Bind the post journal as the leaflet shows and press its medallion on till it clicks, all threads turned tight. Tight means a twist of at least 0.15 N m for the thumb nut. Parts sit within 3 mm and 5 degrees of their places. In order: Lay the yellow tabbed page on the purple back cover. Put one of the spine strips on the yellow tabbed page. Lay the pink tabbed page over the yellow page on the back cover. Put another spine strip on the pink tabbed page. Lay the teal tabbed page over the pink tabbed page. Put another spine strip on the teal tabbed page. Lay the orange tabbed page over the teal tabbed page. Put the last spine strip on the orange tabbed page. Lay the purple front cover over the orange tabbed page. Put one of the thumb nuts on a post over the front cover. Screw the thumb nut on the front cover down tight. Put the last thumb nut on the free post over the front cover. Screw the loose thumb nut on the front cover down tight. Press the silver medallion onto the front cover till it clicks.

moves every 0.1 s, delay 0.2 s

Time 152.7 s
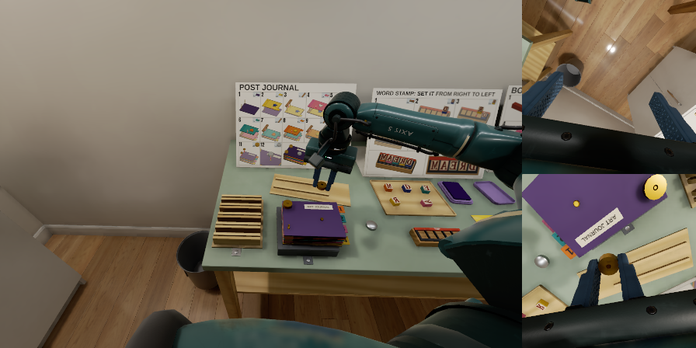C542 R541604352500600501406500534023e605549312 L399534265501600500408500462110e388492192 E478542

R486500486499480500500
R486501486500480500500
R486502486500480500500
R486503486500481500500
R486504486500481500500
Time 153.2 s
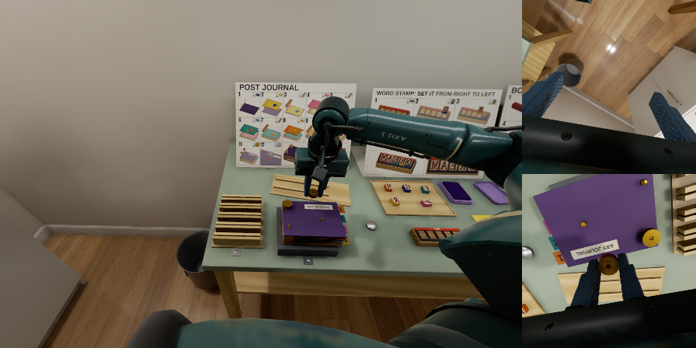C542 R534605345500600500400500498023e603550314 L399534265501600500408500462110e388492192 E478542

R486505486500480500500
R485505485500480500500e492500506
R485504485500480500500
R486503486500481500500
R486504486500481500500
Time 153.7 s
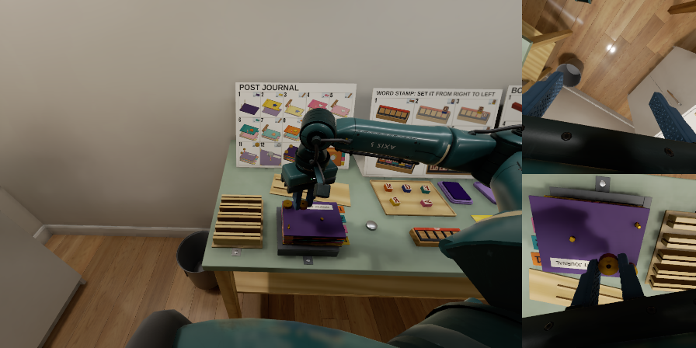C542 R527607337500600500407500463023e599551317 L399534265501600500408500462110e388492192 E478542

R488504487500482500500
R492503492500488500500
R496502497
R499501499500499500500
hold
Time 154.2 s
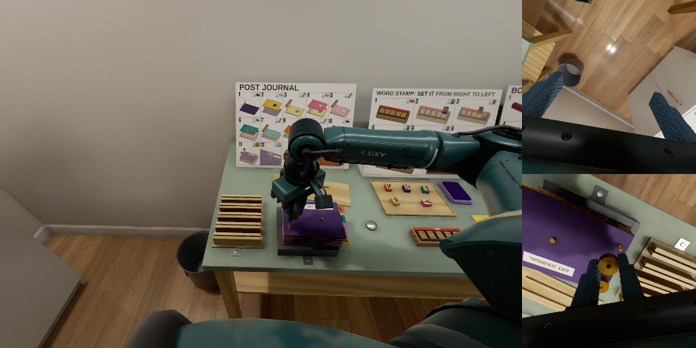C542 R521608332500600500419500442023e596553319 L399534265501600500408500462110e388492192 E478542

R500499500
hold
hold
R500500500
R497502497
R493507490
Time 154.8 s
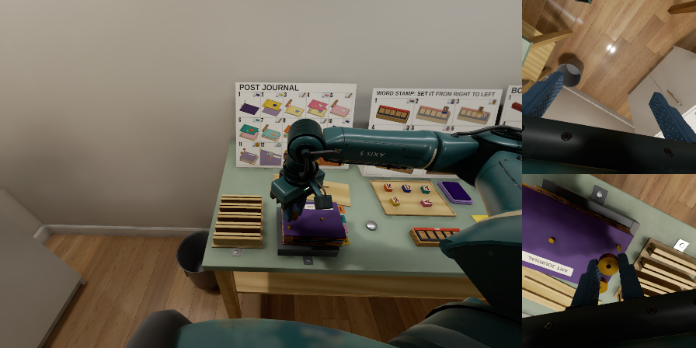C542 R521608332500600500419500442023e596553319 L399534265501600500408500462110e388492192 E478542

R492508489
R495504494
hold
hold
hold
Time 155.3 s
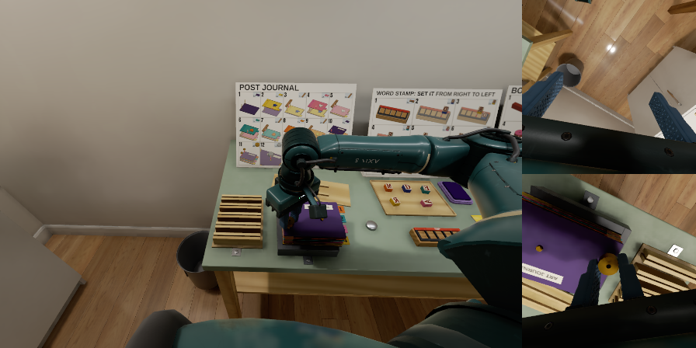C542 R519611329500600500419500442023e594555320 L399534265501600500408500462110e388492192 E478542

R500502500
R500505500
R500506500
R500506500
R500506500
R500504500
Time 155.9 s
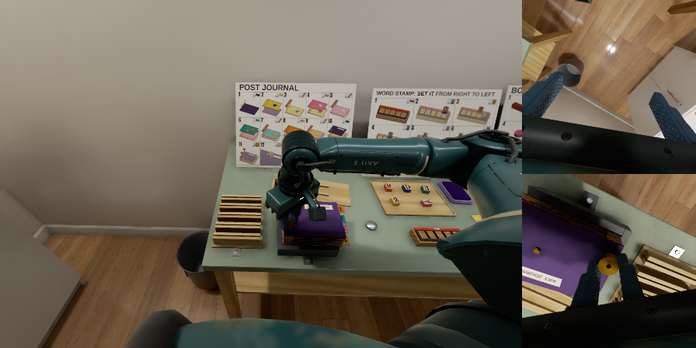C542 R519613329500600500419500442023e594555320 L399534265501600500408500462110e388492192 E478542

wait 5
R499500501
hold
hold
R499500501500502500500
R499500501500516500500
R499501501500534500500
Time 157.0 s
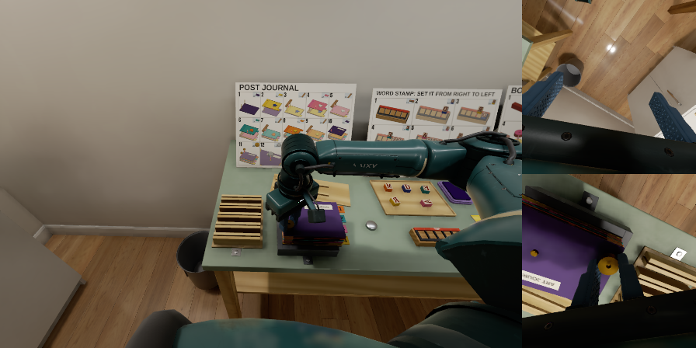C542 R519614329500600500418500442023e594556320 L399534265501600500408500462110e388492192 E478542

R499501501500545500500
R499501500500549501500
R499501500500550501500
R498502500500549501500
R498501500500548501500
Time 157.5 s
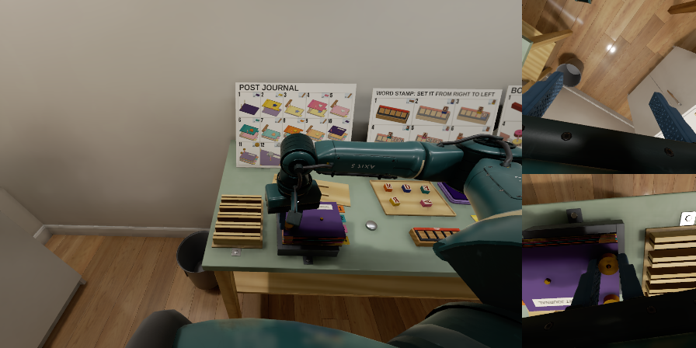C542 R519614329501600500400501504023e593558319 L399534265501600500408500462110e388492192 E478542

R498501500501549501500
R498501501501549502500
R498501501501549502500
R498501501501549501500
R498501502501549501500
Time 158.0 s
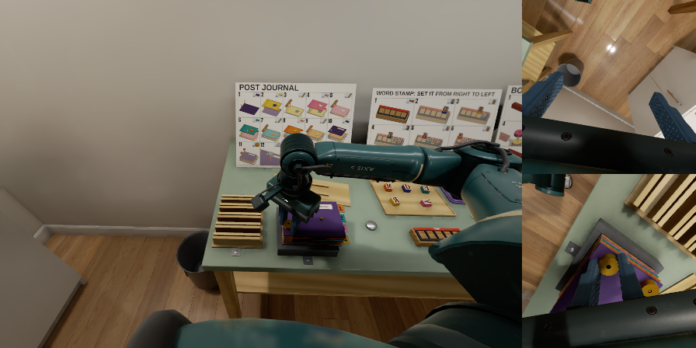C542 R519614329501600500446501584023e593561318 L399534265501600500408500462110e388493192 E478542

R498501502501550501500
R498501502501550502500
R498501502501549502500
R498501502500549502500
R498501503500549501500
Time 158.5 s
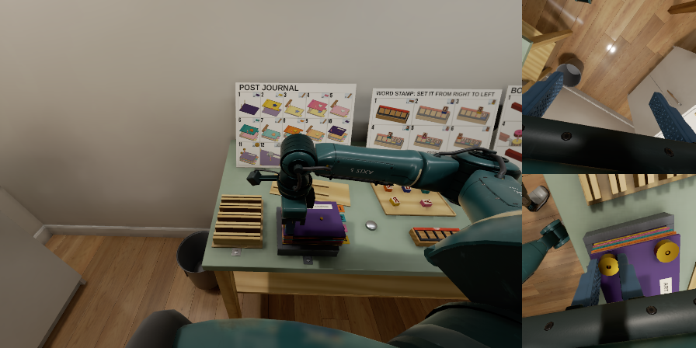C542 R519614328501600500530500596023e593564317 L399534265501600500408500462110e388493192 E478542

R498501503501549501500
R498501503501549501500
R498501503501549501500
R498501503501549501500
R498501503501550501500
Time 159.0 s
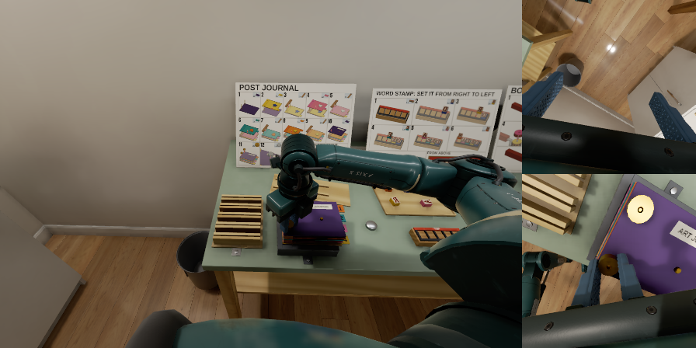C542 R519614328501600499588500547023e592567316 L399534265501600500408500462110e388493192 E478542

R498501503501550501500
R499501503501550501500
R499500503501550501500
R499501503501550501500
R499501503501540500500
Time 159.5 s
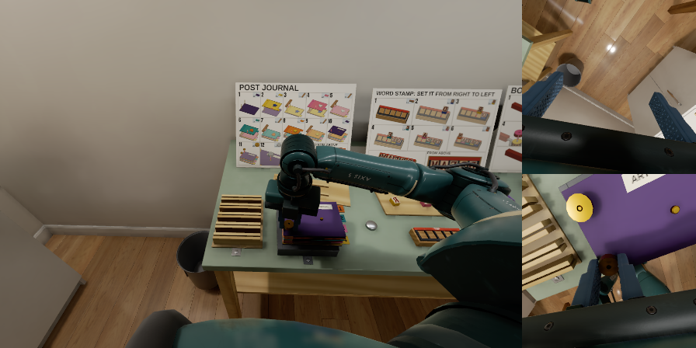C542 R519614328500600499593499462023e592571315 L399534265501600500408500462110e388493192 E478542

R499501503501522500500
hold
hold
R500500500500500500500
hold
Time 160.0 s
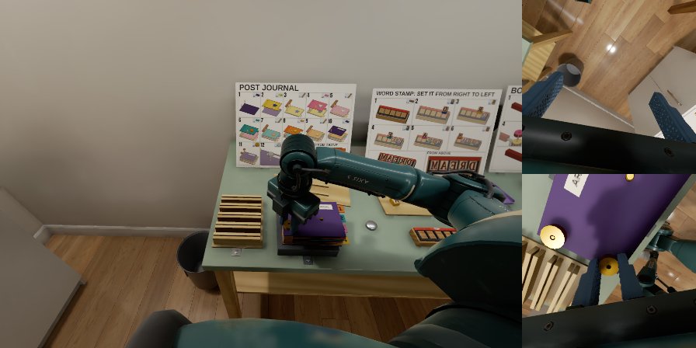C542 R519614328501600499567499425023e591572314 L399534265501600500408500462110e388492192 E478542

hold
hold
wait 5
R500501501500498500510
R499501503500493500508
R499501503500474500500
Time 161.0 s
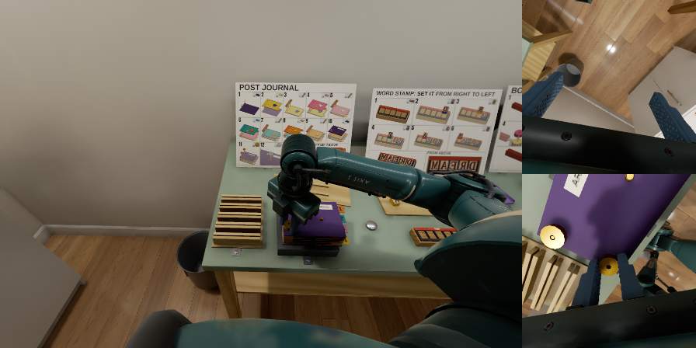C542 R519614328500600499567499426023e591572314 L399534265501600500408500462110e388492192 E478542

R499500501500455500500
R500500500501444500500
R500500500501442500500
R501500500500442499500
R500500500500441499500
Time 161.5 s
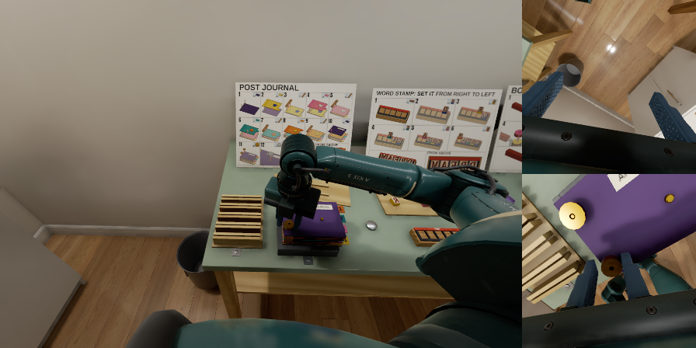C542 R519614329500600500600500492031e592569315 L399534265501600500408500462110e388492192 E478542

R500500500500442500500
R500500500500442500500
R500500500500441499500
R500500500500441499500
R500500500500442499500
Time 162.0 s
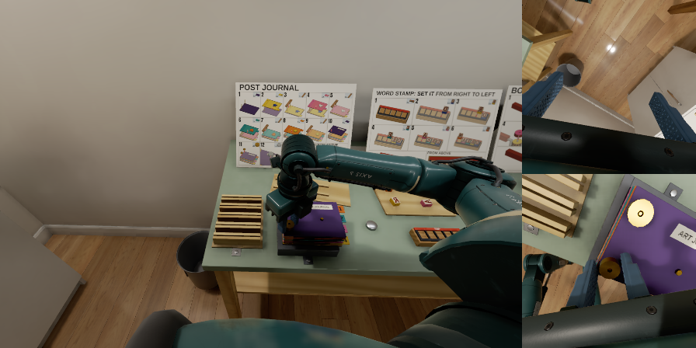C542 R519614329500600500556500583031e593566317 L399534265501600500408500462110e388492192 E478542

R500500500500442500500
R500500500499442500500
R500500500499442499500
R500500500500442499500
R499500500500441500500
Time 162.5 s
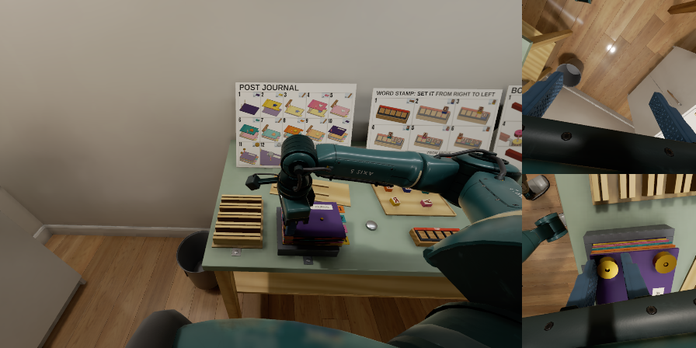C542 R519614329500600500467500594031e593562318 L399534265501600500408500462110e388492192 E478542

R500500500500442500500
R500500500500442500500
R500500500500442499500
R500500500500442499500
R500500500500443500500
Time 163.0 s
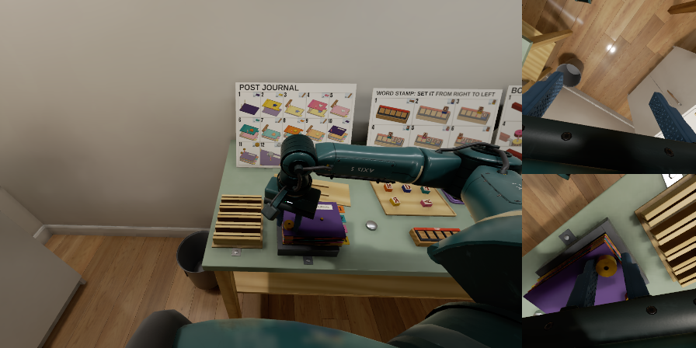C542 R519614329500600500400500508031e593560319 L399534265501600500408500462110e388492192 E478542

R501500500500447500470
R501500500500467500500
R499500500500493500500
R499500500500523500500e499499501
R499500500500546500500
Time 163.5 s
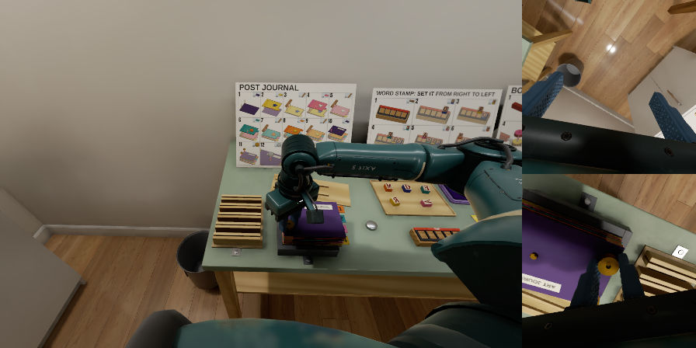C542 R519614329500600500419500442024e594558319 L399534265501600500408500462110e388492192 E478542

R499500500500557500500
R499500500500558501500
R499500500500559501500
R498500500500559501500
R498500500500560501500
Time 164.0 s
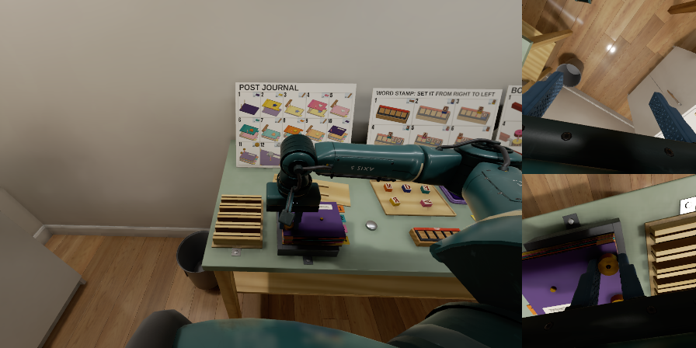C542 R519614329501600500405501531024e593560318 L399534265501600500408500462110e388492192 E478542

R497500500501559502500
R497500500501559502500
R497500501501559502500
R497500501501559501500
R498500502501559501500e499504499
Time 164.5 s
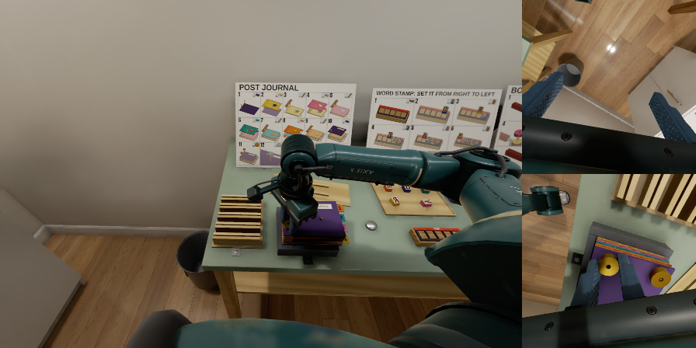C542 R519614328501600499480501598024e593563317 L399534265501600500408500462110e388492192 E478542

R498500502501559501500
R498500502501559501500
R498500503501559501500
R499500502501560501500
R499500502501560501500
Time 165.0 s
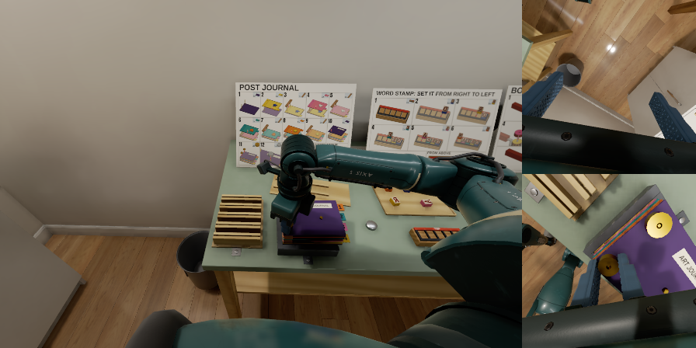C542 R519614328501600499574500567023e593566316 L399534265501600500408500462110e388492192 E478542

R499500502500560501500
R499500502500559501500
R499500502500560501500
R499500502500559500500
R499500502501556500500
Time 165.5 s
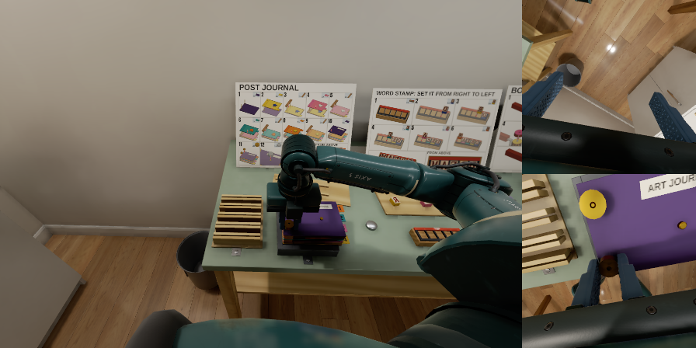C542 R519614328500600499595500468022e592570315 L399534265501600500408500462110e388492192 E478542

R499500502501536501500
R498500502501515501500
hold
hold
R500500500500500500500
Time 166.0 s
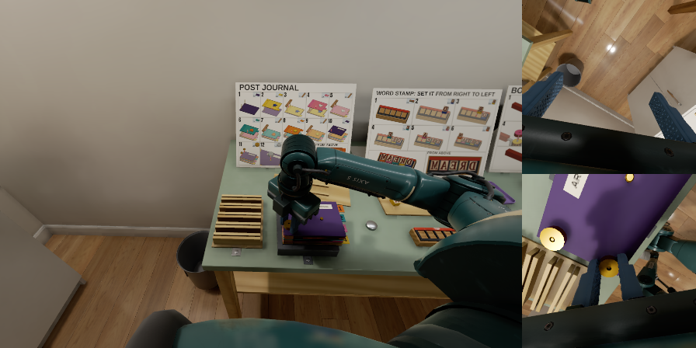C542 R519614328501600499566499425022e591573314 L399534265501600500408500462110e388492192 E478542

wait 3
R499500501500499500510
R498500502500493500508
R499500501500474500500
R500499500500455500500
R500499500500445500500
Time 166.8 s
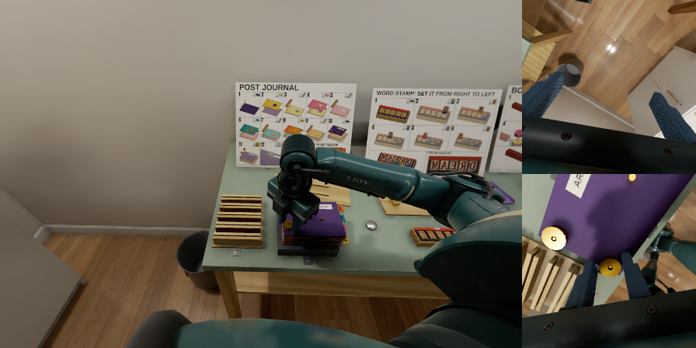C542 R519614329500600500577500436031e591572314 L399534265501600500408500462110e388492192 E478542

R500500500500442500500
R500501500500442500500
R500500500500442499500
R500500500500441499500
R500500500500442500500
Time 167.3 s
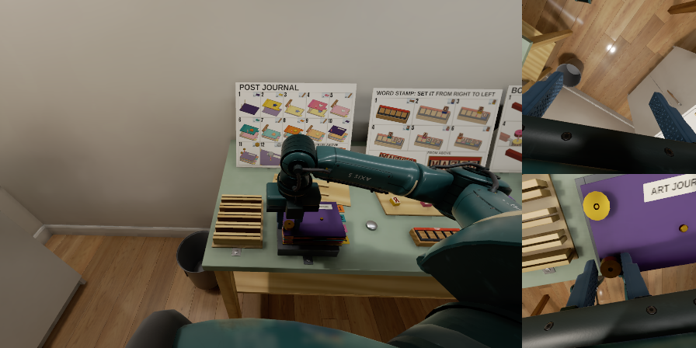C542 R519614329500600500597500522030e592568316 L399534265501600500408500462110e388492192 E478542

R500500500500442500500
R500500500500441500500
R500500500500442499500
R500500500500442499500
R500499500500442500500
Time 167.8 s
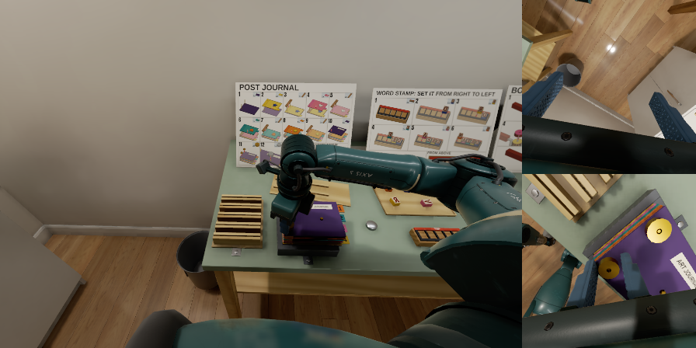C542 R519614329500600500529500596030e593565317 L399534265501600500408500462110e388492192 E478542

R500500500499442500500
R500500500500442499500
R500500500500442499500
R500499500500441500500
R500500500500441500500
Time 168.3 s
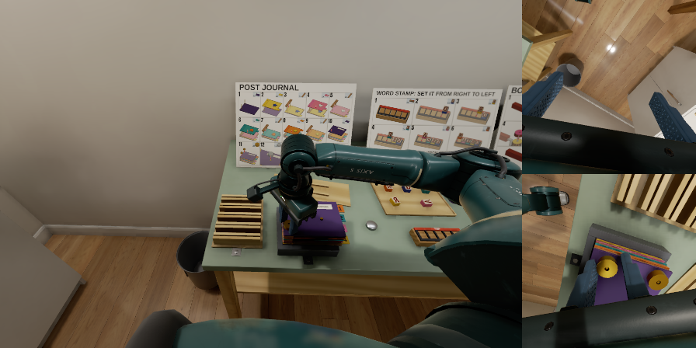C542 R519614329500600500425500566030e593562318 L399534265501600500408500462110e388492192 E478542

R500500500500441499500
R500500500500443499500
R500500500500442499500
R500500500500446500470
R500500500500466500500
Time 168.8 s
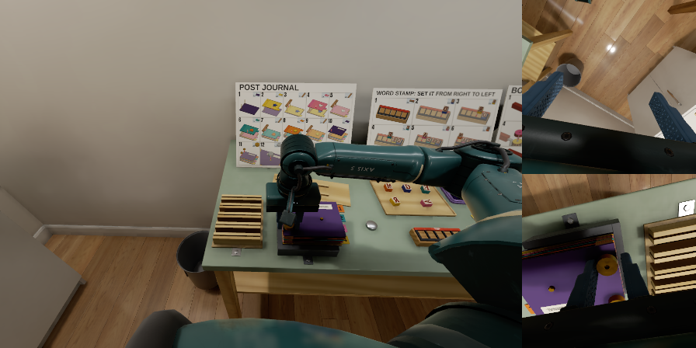C542 R519614329500600500405500469030e593559319 L399534265501600500408500462110e388492192 E478542

R500500500500493500500
R499500500500524500500
R499500500500546500500e500502500
R499500500500556501500
R499500500500558501500
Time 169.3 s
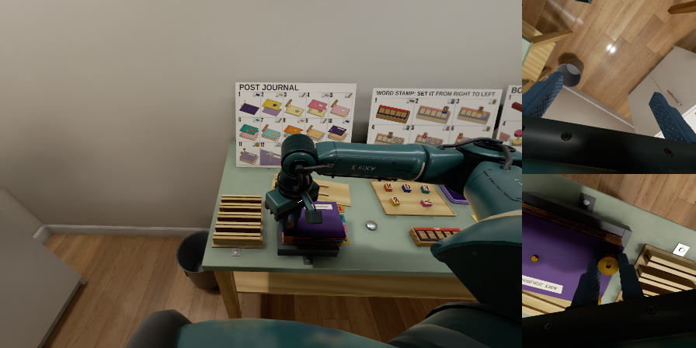C542 R519614329500600500404500472023e593559319 L399534265501600500408500462110e388492192 E478542

R498500500500559501500
R498500500500559501500
R498500500500559501500
R498500500501560501500
R498500501501559502500
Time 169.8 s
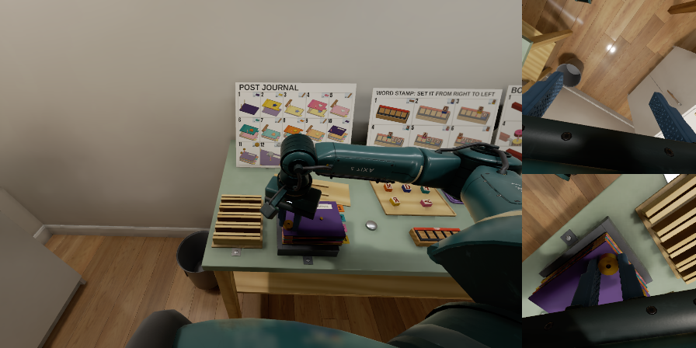C542 R519614329501600499420501560023e593562318 L399534265501600500408500462110e388492192 E478542

R498500501501559502500
R498500502501560501500e499504499
R497500502501559501500
R497500502501559501500
R498500502501559502500
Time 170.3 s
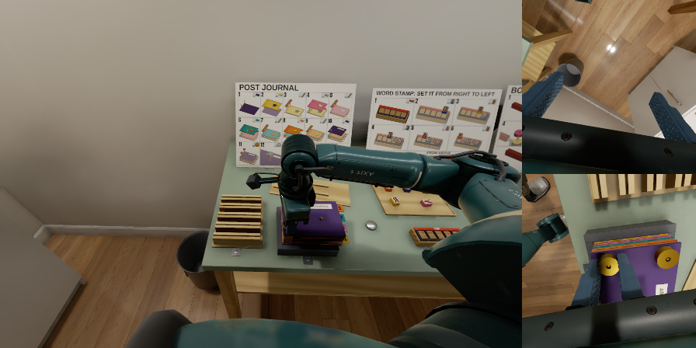C542 R519614328501600500523500597023e593564317 L399534265501600500408500462110e388492192 E478542

R498500503501560502500
R498500503501560501500
R498500503501559501500
R498500503501559501500
R498500503501560501500
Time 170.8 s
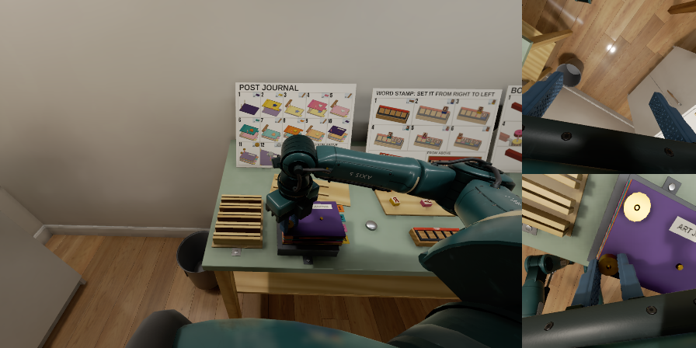C542 R519614328501600499592499539023e592569316 L399534265501600500408500462110e388492192 E478542

R498500504501560501500
R499500504501559501500
R499500503501555501500e498505498
R499500503501537501500
hold
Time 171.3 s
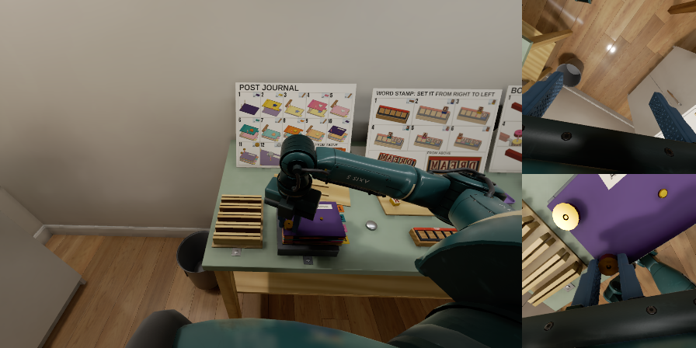C542 R519614328501600499575499433023e591573314 L399534265501600500408500462110e388492192 E478542

hold
hold
R500500500500500500500
hold
hold
hold
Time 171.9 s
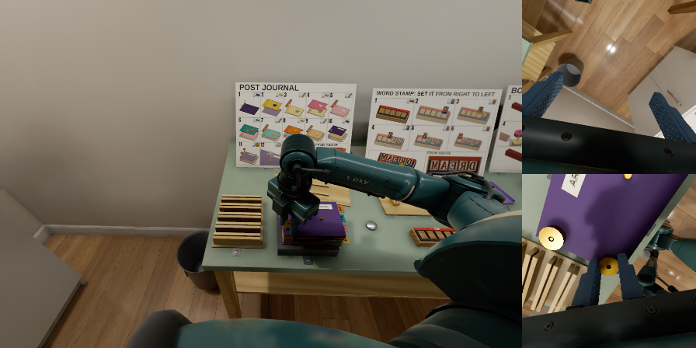C542 R519614328500600499566499425023e591573314 L399534265501600500408500462110e388492192 E478542

R500500502500499500510
R500500503501494500508
R499500502501475500500
R500500500500454500500
R500500500500444500500
R500500500500442500500
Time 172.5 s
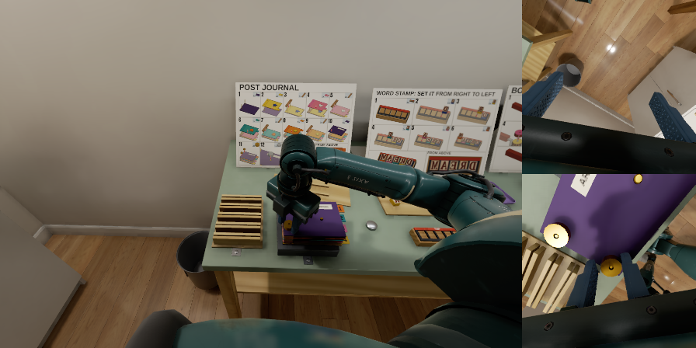C542 R519614329500600500582500443031e592571315 L399534265501600500408500462110e388492192 E478542

R500500500500441499500
R500499500500441500500
R500500500500442500500
R500500500500442500500
R500500500500442499500
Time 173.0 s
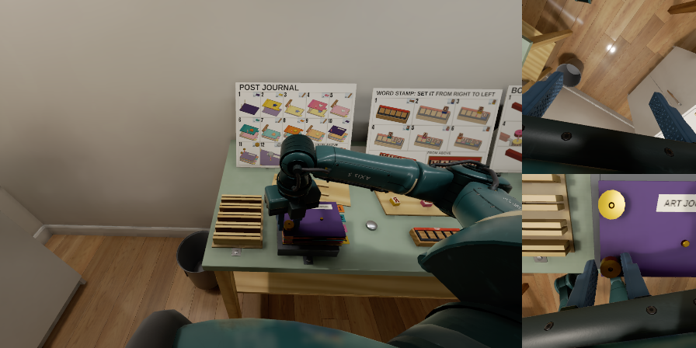C542 R519614329500600500586500551031e593567316 L399534265501600500408500462110e388492192 E478542

R500500500500442499500
R500500500500442500500
R500500500500442500500
R500500500500441499500
R500500500500441499500
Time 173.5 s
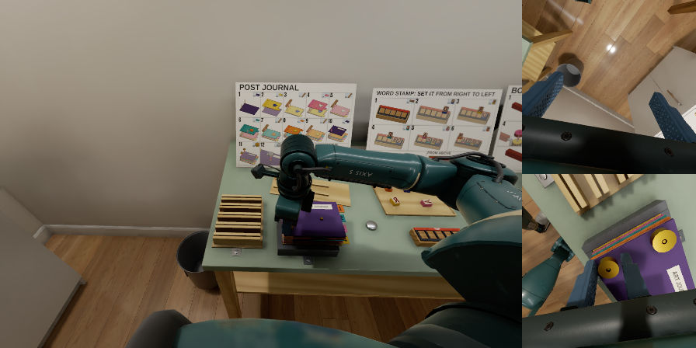C542 R519614329500600500499500600031e593564317 L399534265501600500408500462110e388492192 E478542

R500500500500442500500
R500500500500442500500
R500500500500442499500
R500500500500442499500
R500500500499442499500
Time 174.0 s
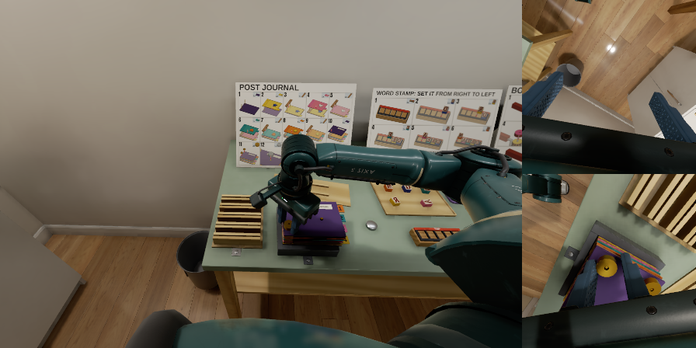C542 R519614329500600500413500549031e593561318 L399534265501600500408500462110e388492192 E478542

R500500500499442499500
R500500500500441500500
R500500500500446500469
R500500500500467500500
R500500500500494500500
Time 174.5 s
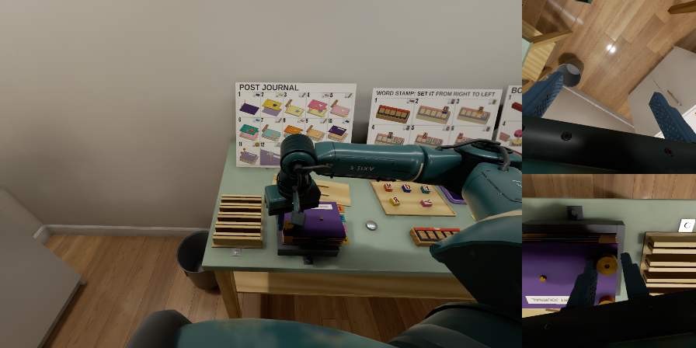C542 R519614329500600500413500450028e594558319 L399534265501600500408500462110e388492192 E478542

R499500500500524500500
R499500500500546500500e500502500
R499500500500556501500
R499500500500559501500
R499500500500559501500
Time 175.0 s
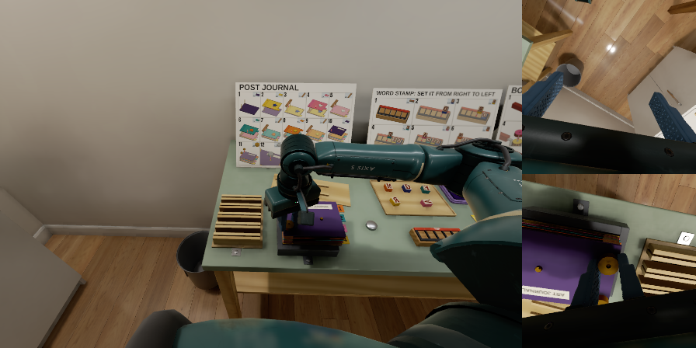C542 R519614329500600500400500491023e593559319 L399534265501600500408500462110e388492192 E478542

R498500500500559501500
R498500500501559501500
R497500500501559501500
R497500501501559501500
R497500501501560502500
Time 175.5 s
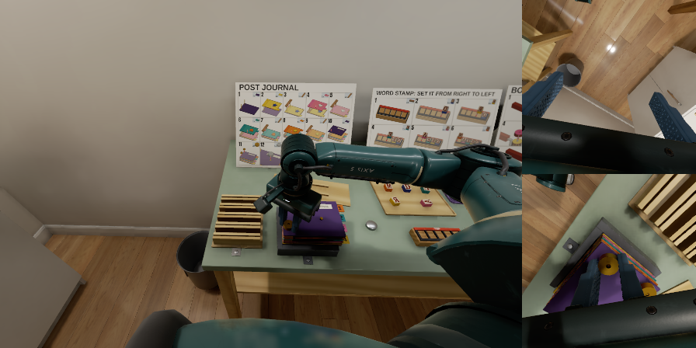C542 R519614329501600500434501575023e593562318 L399534265501600500408500462110e388492192 E478542

R498500501501560502500e500503498
R499500502501559501500
R498500502501559501500
R498500502501560501500
R498500502501560501500
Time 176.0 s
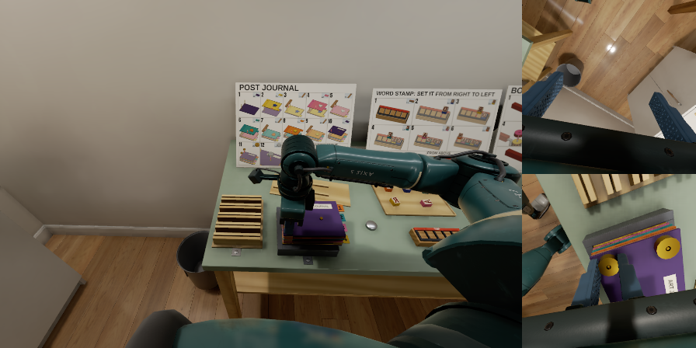C542 R519615328500600499532500595023e593565317 L399534265501600500408500462110e388493192 E478542

R499500502500559501500
R499500503500559501500
R499500503501559501500
R498500503501559501500
R499500503501560501500
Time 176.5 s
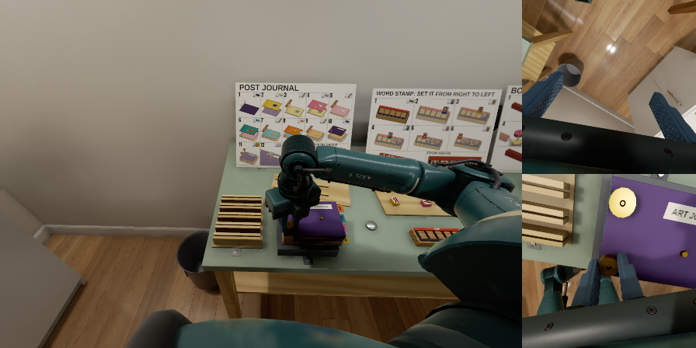C542 R519614328500600499598500520023e592569315 L399534265501600500408500462110e388493192 E478542

R499500503501560501500
R499500503501555500500
R499500503501536500500
hold
R499500502501504501500
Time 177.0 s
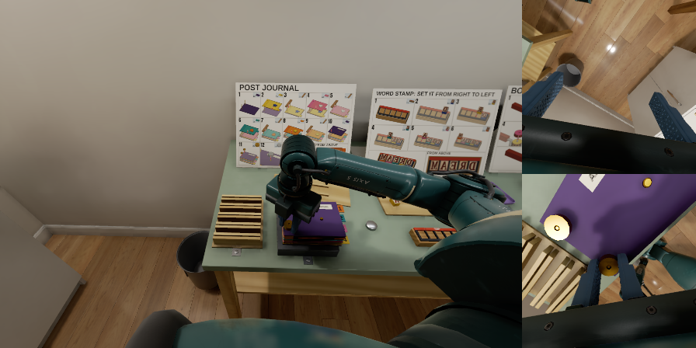C542 R519614328501600499570499428023e591574314 L399534265501600500408500462110e388493192 E478542

hold
hold
R500500500500500500500
hold
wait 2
R499500502500498500510
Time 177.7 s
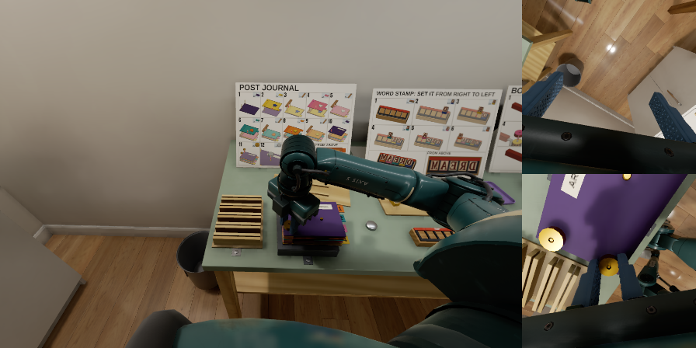C542 R519615328500600499565499424023e591574314 L399534265501600500408500462110e388493192 E478542

R499500502501492500508
R499500502501474500500
R500500501500454500500
R500499500499444500500
R500500500500442500500
R500500500500442500500
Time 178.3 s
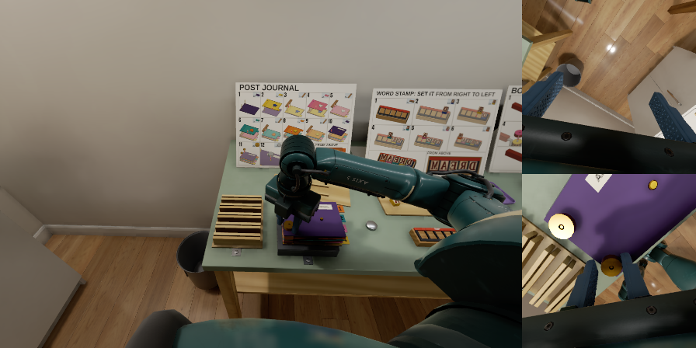C542 R519614329500600500592500461031e592571315 L399534265501600500408500462110e388493192 E478542

R501500500500441499500
R500499500500442499500
R500500500500442500500
R500500500500442500500
R500500500500442500500
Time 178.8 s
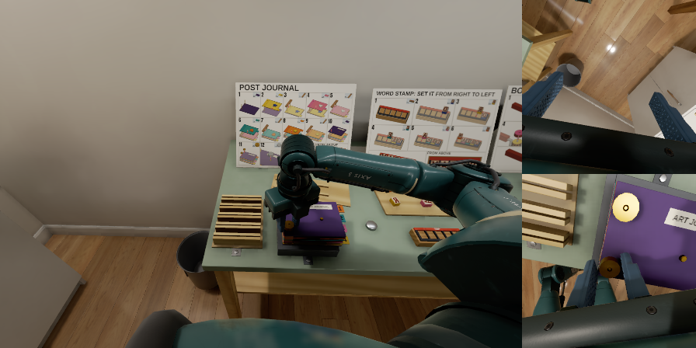C542 R519614329500600500580500560031e592567316 L399534265501600500408500462110e388493192 E478542

R500500500500442499500
R500500500500441499500
R500500500500442500500
R500500500499442500500
R500500500500442499500
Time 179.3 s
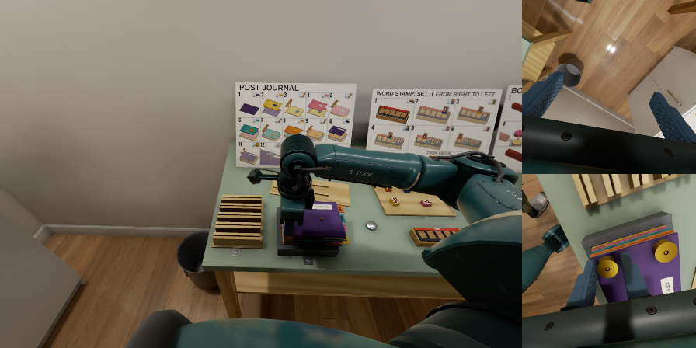C542 R519614329500600500488500599031e593564317 L399534265501600500408500462110e388493192 E478542

R500500500500442499500
R499500500500442500500
R500500500500442500500
R500500500500441500500
R500500500500441499500
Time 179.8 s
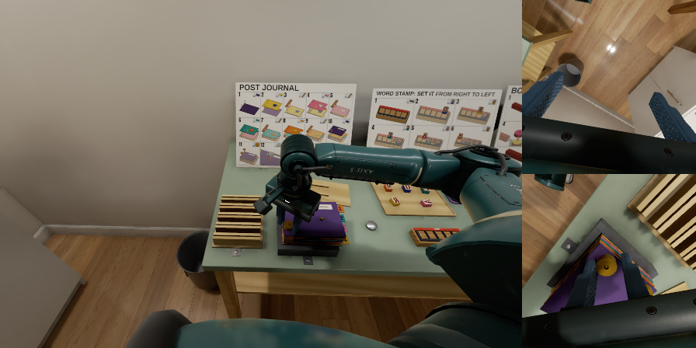C542 R519615329500600500408500540031e593561318 L399534265501600500408500462110e388493192 E478542

R500500500500442499500
R500500500500446499470
R500500500500467500500
R500500500500493500500
R499500500500523500500
